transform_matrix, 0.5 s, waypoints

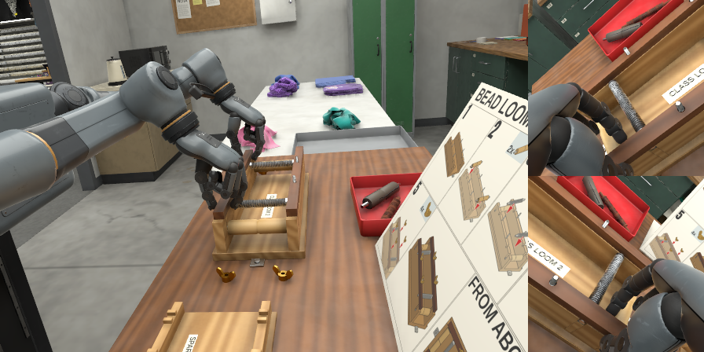R 511 -56 90, -12 -1 -99, 99 -2 -12, 8, tips 17 32 123, 26 69 124, 6 45 64, -14 43 56. L 517 227 93, -12 0 -99, -99 3 12, 11, tips 16 -27 124, 25 -65 125, 6 -45 64, -14 -43 56. Camera 686 -702 370, -14 93 -34, 99 11 -10
right matrix: 0.017 0.992 -0.124 0.511 1.000 -0.018 -0.008 -0.056 -0.010 -0.123 -0.992 0.090; gripper: 0.008; thumb: 0.017 0.032 0.123; index: 0.026 0.069 0.124; middle: 0.006 0.045 0.064; ring: -0.014 0.043 0.056
left matrix: -0.030 -0.993 -0.117 0.517 -1.000 0.029 0.004 0.227 -0.001 0.117 -0.993 0.093; gripper: 0.011; thumb: 0.016 -0.027 0.124; index: 0.025 -0.065 0.125; middle: 0.006 -0.045 0.064; ring: -0.014 -0.043 0.056

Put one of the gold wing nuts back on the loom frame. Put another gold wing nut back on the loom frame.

right matrix: 0.017 0.992 -0.124 0.511 1.000 -0.018 -0.008 -0.056 -0.011 -0.124 -0.992 0.090; gripper: 0.014; thumb: 0.017 0.025 0.123; index: 0.025 0.069 0.124; middle: 0.006 0.043 0.075; ring: -0.013 0.040 0.066
left gripper: 0.015; thumb: 0.017 -0.024 0.124; index: 0.025 -0.068 0.125; middle: 0.006 -0.044 0.074; ring: -0.013 -0.041 0.066
